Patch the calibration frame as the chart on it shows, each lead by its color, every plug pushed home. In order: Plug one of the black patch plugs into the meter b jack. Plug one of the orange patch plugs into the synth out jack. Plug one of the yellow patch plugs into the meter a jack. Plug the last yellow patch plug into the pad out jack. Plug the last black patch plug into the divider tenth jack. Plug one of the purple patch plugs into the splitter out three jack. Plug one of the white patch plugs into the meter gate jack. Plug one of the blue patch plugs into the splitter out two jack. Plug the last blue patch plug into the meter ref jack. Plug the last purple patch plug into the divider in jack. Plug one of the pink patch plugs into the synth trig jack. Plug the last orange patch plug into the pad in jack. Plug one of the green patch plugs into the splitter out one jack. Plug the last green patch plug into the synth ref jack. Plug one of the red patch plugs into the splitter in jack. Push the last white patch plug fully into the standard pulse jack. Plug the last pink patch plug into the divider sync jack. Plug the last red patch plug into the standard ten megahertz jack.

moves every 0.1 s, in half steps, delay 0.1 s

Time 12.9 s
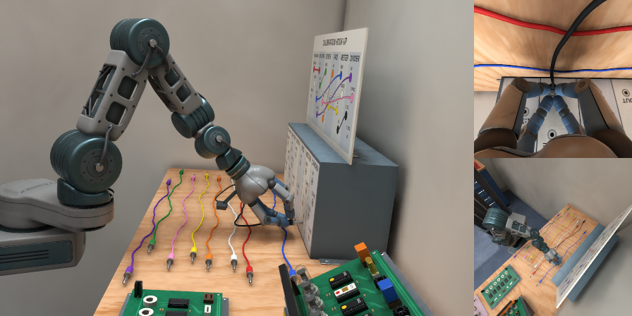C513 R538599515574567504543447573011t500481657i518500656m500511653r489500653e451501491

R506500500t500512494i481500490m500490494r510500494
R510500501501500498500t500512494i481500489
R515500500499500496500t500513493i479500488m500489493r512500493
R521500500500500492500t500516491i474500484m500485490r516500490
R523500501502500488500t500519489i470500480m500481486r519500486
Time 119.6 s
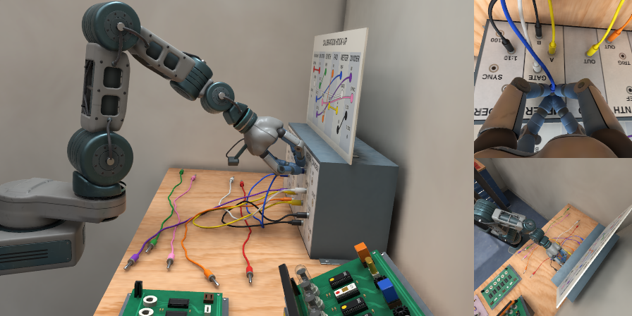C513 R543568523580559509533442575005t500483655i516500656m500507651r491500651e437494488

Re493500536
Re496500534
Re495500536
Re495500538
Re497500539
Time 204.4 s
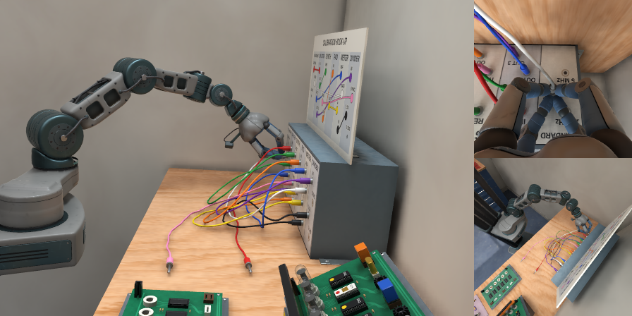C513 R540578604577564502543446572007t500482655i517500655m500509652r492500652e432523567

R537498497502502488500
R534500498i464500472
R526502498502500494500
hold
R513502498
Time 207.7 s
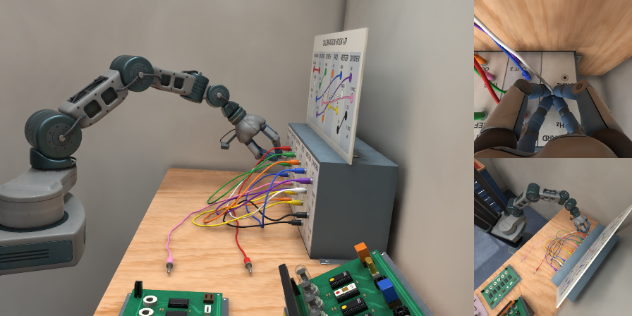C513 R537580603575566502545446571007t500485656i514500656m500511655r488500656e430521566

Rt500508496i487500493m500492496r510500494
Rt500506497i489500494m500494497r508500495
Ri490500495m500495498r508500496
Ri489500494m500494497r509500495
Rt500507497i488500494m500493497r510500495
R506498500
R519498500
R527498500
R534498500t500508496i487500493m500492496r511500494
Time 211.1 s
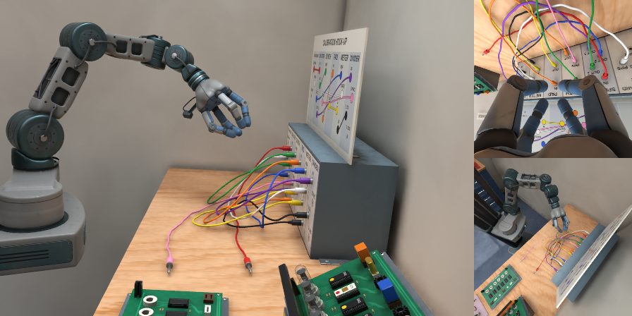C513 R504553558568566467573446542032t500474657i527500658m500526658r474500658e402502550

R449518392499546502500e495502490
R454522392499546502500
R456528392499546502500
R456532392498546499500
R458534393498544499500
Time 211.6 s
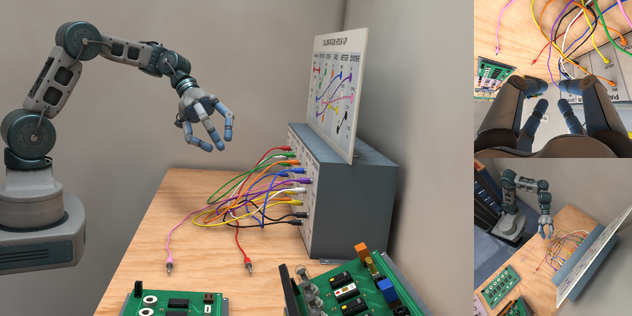C513 R491559529549566443584447510032t500474657i527500658m500526658r474500658e400502547

R459538393499542502500
R461542394499542502500
R463548395500540500500
R465552395500538500500
R468556398499536502500
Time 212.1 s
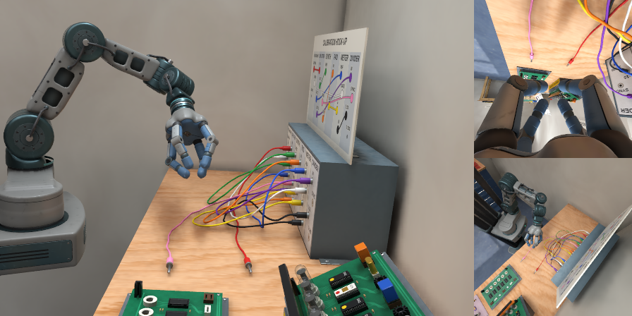C513 R480570501525566429582446479032t500474657i527500658m500526658r474500658e405503542

R471560403499532502500e539522474
R476568409500526500500
R478572416500518500500
R486574431500510500500
R494572450
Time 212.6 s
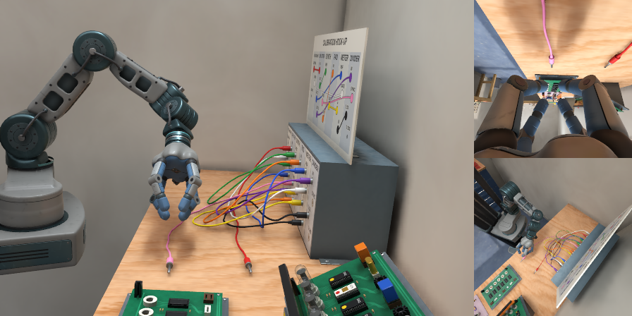C513 R473587476507566425575447460032t500474657i527500658m500526658r474500658e415507535

R501560471
R504548487
R506526495
R501508498500500500500
R500500500
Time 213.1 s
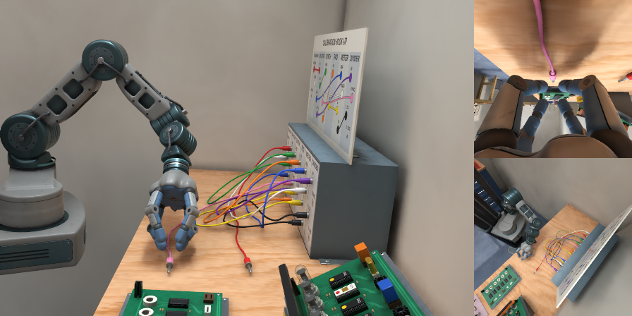C513 R473600470506566425575447460032t500474657i527500658m500526658r474500658e422512532

hold
hold
hold
R500518494500498500500
R502534488501496498500
R502536486
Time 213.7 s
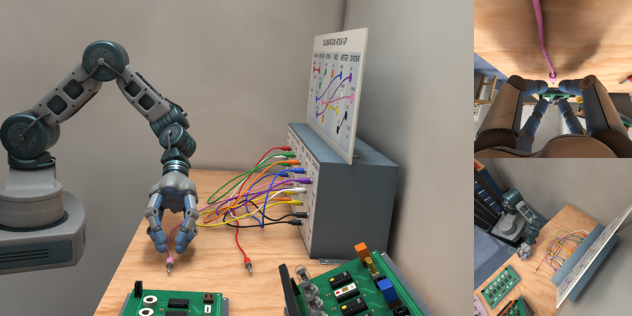C513 R473602470507566425575447460032t500474657i527500658m500526658r474500658e422513531

R499526489
R499516496
hold
Rt500498501
hold
Rt500497501i503500501
Rt500503501i497500501m500494500r505500500
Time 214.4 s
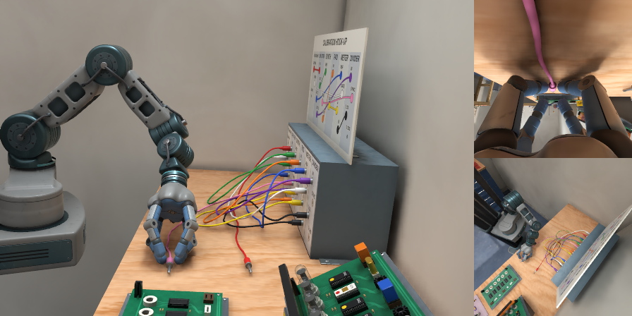C513 R473606468508566425575446461031t500476657i525500657m500526658r474500658e425515530

hold
Rt500503501i497500501m500494500r505500500
Rt500499500i501500500m500498499
Rt500505497i491500496m500490495r509500495
Rt500512494i482500491m500481490r518500490
Rt500514493i479500488m500480488r520500488
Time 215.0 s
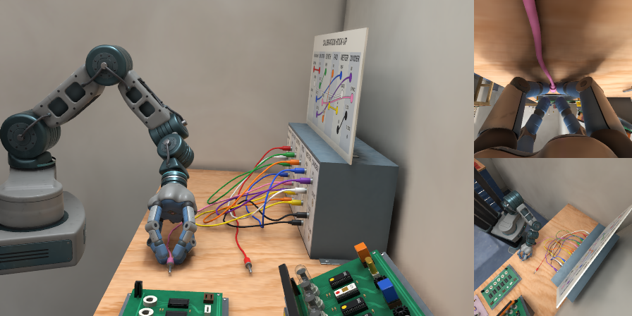C513 R473607468508566425575446461019t500479657i521500657m500518656r481500657e425515530

Rt500507497i488500494m500494497r506500497
Rt500504498i492500496m500501500r501500500
hold
Rt500505498m500499500r501500500
hold
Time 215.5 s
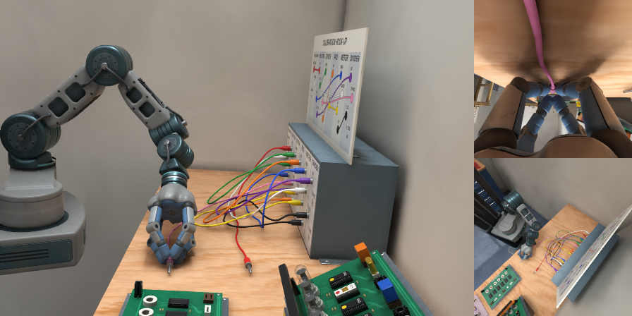C513 R473607468508566425575446461011t500480656i519500656m500511653r488500653e425515530

hold
R500496500t500506497i491500496m500497498r503500498
R500490500t500507497
R500482500
R500472500
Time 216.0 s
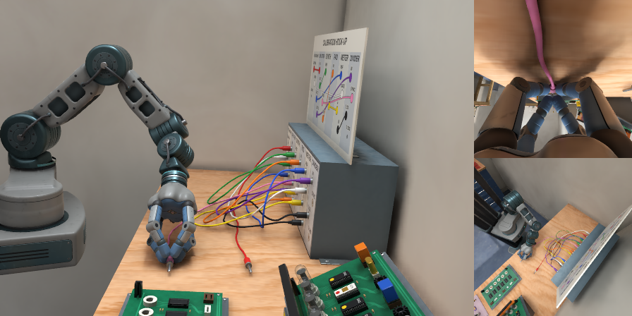C513 R473606468508566425575446461010t500480656i519500656m500510653r488500653e424514530

R499456502
R500442506500496500500
R509432513501484498500e444468499
R519428520502470494500
R527432521502460492500
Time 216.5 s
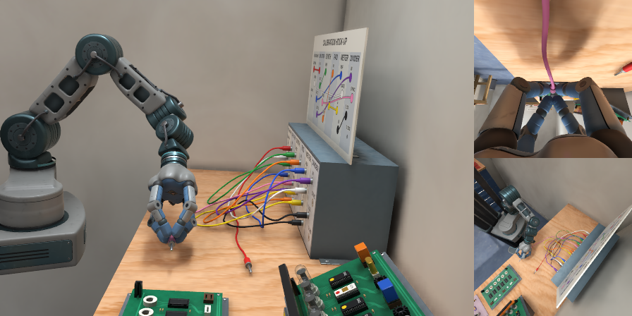C513 R474594469512566426576446465010t500481656i519500656m500510653r488500653e416508530

R531442522504456493500t500507497i489499495m500496498r504500498
R531452520504454493500i489499495
R534456519504452493500t500509496i486499493m500493496r507500496
R536462517506452494500t500511494i484499491m500491494r510500494e443470487
R538466518508452494500t500509495i487499493m500494496r507500496e456474495
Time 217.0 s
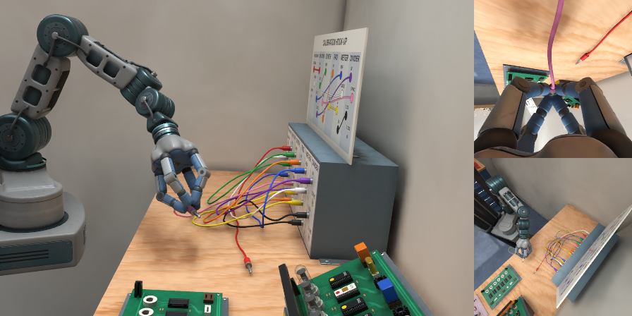C513 R483579475544566439581442495010t500481656i519500656m500510652r489500653e397499526

R540470519508452494500t500511495i484499492m500492495r509500495e466480500
R540472519509452492500t500512494i481500490m500489494r511500494e482488503
R545474518508452494500t500514493i478500488m500487492r514500492e501492502
R549476517508450494500t500516492i476500486m500484490r516500490e524498497
R553480518510450495500e545500489
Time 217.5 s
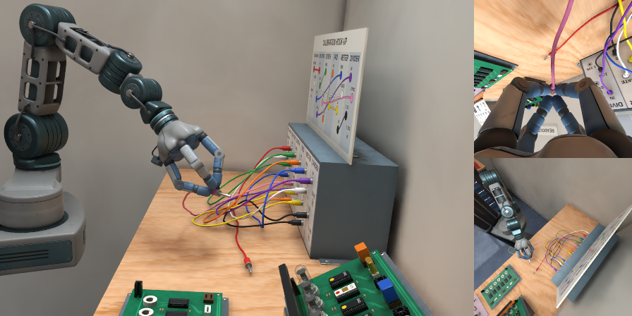C513 R494571481568566468573437524008t500481656i517500655m500509652r490500652e390495526

R557482518509452497500i477500486m500485490e565504478
R568490519509452497500e584508463
R576498519509452497500e601514449
R590510519509456499500e614518441
R599524520508464500500e616522435
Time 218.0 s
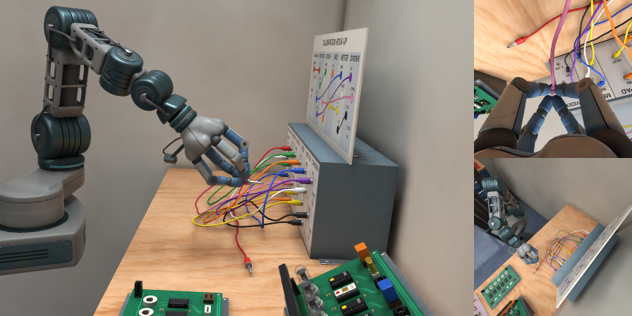C513 R510566488576565504555432548007t500481656i517500655m500508652r490500652e407496520

R593538516506478500500
R577544509
R556542507
R541536502
R523524499
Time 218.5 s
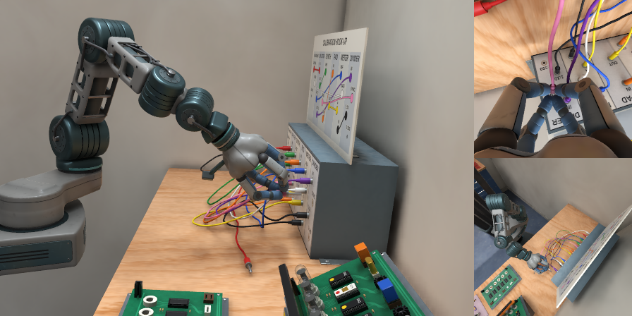C513 R531575492574564520546430554007t500481656i517500655m500508652r490500652e429502509

Rt500514493i479500488m500487492r513500492
Rt500509496i487500493m500495497r505500497
Rt500506498i491500496m500499500r502500500
Rr502500499
R504502499499498502500
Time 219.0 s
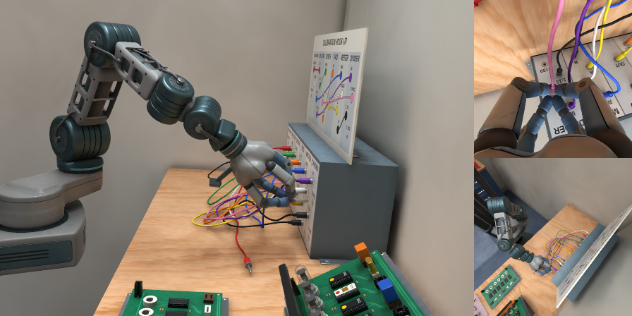C513 R534578492574564520546430554009t500481656i517500655m500509652r489500653e432503507

R510504501501494504500t500508496m500496498r504500498
R515504500501494504500
R517504499499496502500
R516500501
R516500501
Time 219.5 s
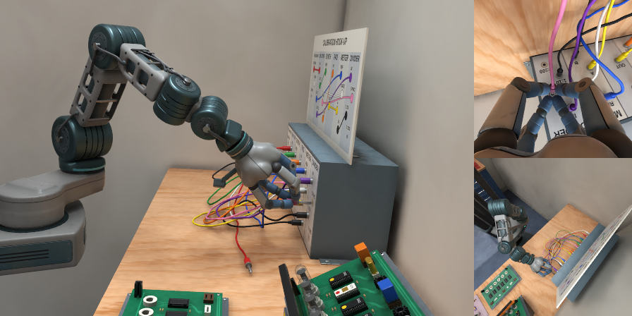C513 R537578492572566522546431556010t500481656i518500656m500510653r488500653e436504506

R513500500
R506500500
hold
hold
R504500501t500512495i484500492m500491495r510500495
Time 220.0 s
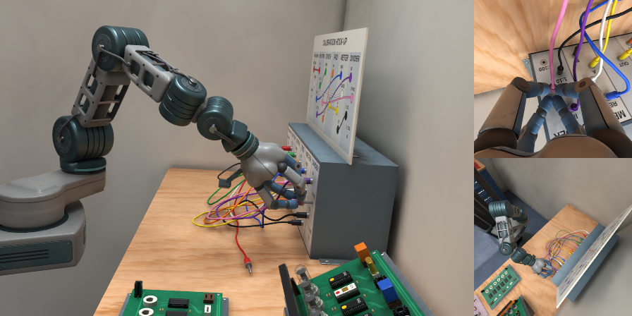C513 R539578492572566522546431556010t500481656i518500656m500510653r488500653e437505505

R506500500t500513494i482500490m500489493r512500493
R513500500501500498500i482500490
R516500501502502494500t500515493i479500489m500487492r514500492
R518500501500502492500t500518490i475500485m500483489r518500488
R518500501500504487500t500521488i471500481m500479485r522500485
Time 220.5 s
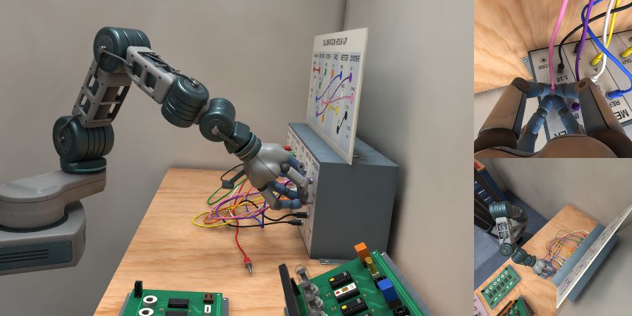C513 R542578492574564522545430555008t500481656i517500655m500508652r490500653e438505505

R521500500500504485500t500523486i468500477m500476482r525500481
R525502501500504485500t500526484i464500474m500473478r528500478
R525500501500504487500t500528482i462500470m500470475r531500474
R523500501
R521500500500502494500
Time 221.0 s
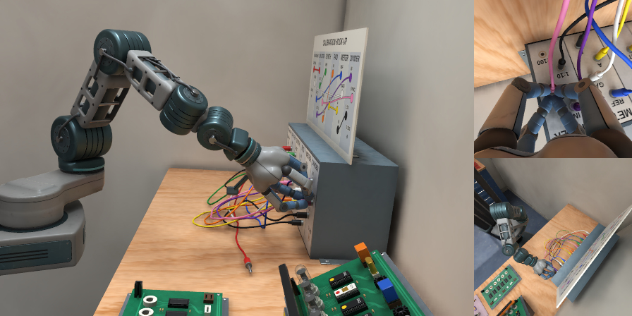C513 R544578492580557520540426554005t500482655i515500654m500507652r490500652e439507504

hold
hold
R513500500t500526484i464500472m500471476
R506500500t500519489i473500481m500481485r521500484
R504502501t500503498i493500496m500501499r501500498
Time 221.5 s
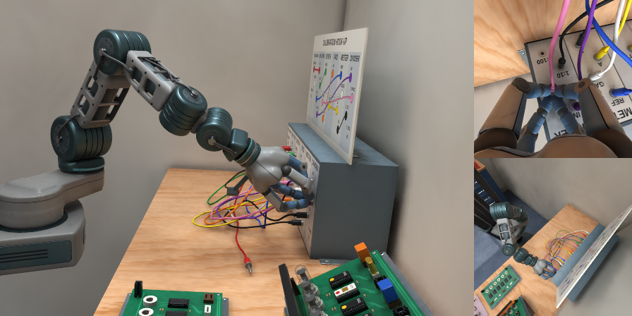C513 R544578492580556520539425554004t500483655i515500654m500507652r490500652e439507504

R499500502t500492502i509500502m500517505r485500504
R485496500t500491503i512500504m500518506r484500505
R468490501t500491502i512500503
R450480499500500500500i510500503r492500503
R435472499t500499500i507500502r497500501
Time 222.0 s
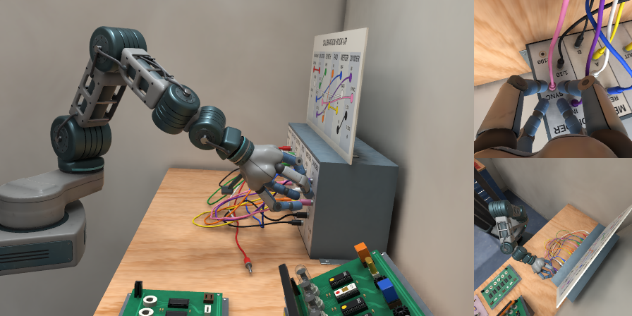C513 R540576492581555520538425554032t500473658i526500657m500524657r475500657e436505505

R418464496499502502500t500502500i504500501
R406458492499506504500t500502500i501500500m500501500
R399454490496516505500i497500499
R399456488495528509500i496500499
R412462488493538510500e409474598
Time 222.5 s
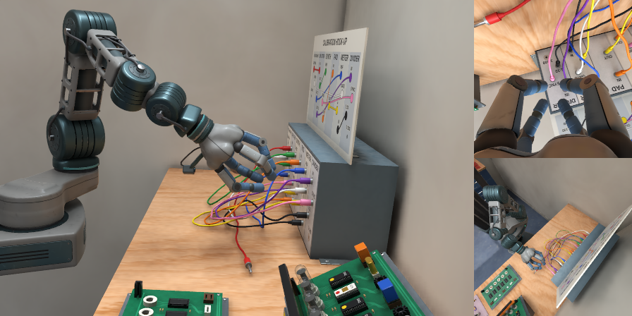C513 R517566490581557512544427551033t500474658i529500658m500526658r474500658e417497514

R431472487493544510500
R450484487493548510500
R460488486493548510500i499500500
R471492487491548508500
R481498486493548508500
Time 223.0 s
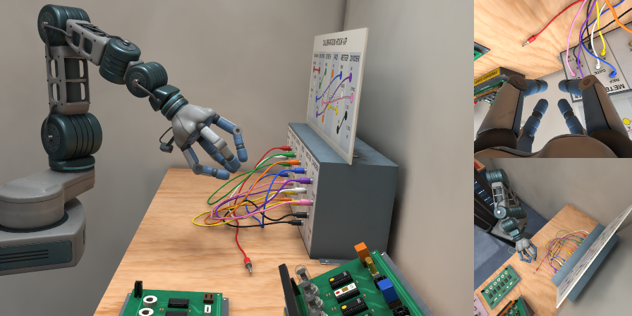C513 R502561485574564477567434533033t500474658i527500658m500526658r473500658e397494534

R488500486493548508500
R491504487493550508500
R497512489491550508500
R504518489491550508500
R512526487493548508500
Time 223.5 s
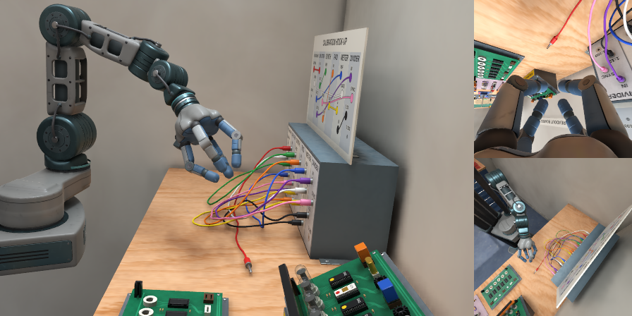C513 R498563481552566446580440505033t500474658i526500658m500526658r473500658e399494531

R517536486494548506500
R525554487494548506500
R534572485495546509500
R542588486498534508500
R546598487499520504500
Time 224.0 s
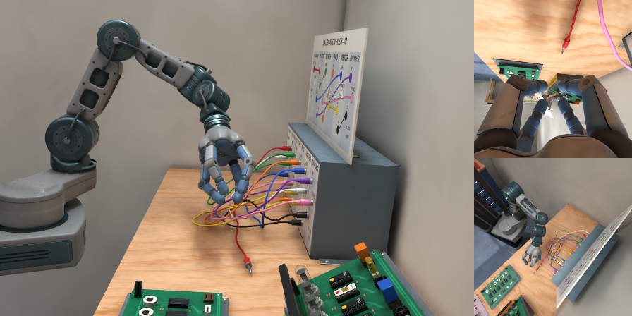C513 R504576477520566427580446473033t500474658i526500658m500526658r473500658e430500533

R540592493499510502500
R535580496500502500500
R526564497
R517546499
R510526501
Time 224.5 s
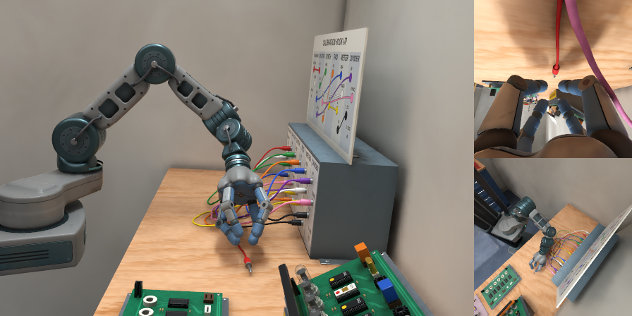C513 R512597475514566426578447468033t500474658i526500658m500526658r473500658e452512534

hold
R500500500
hold
hold
R503518490e505514497
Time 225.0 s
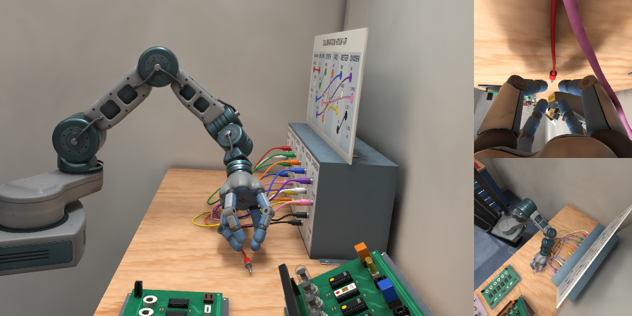C513 R513600475515566426578447468033t500474658i526500658m500526658r473500658e454514534

R503534482500498500500
R503536482
R502528488500498500500
R500516494
hold
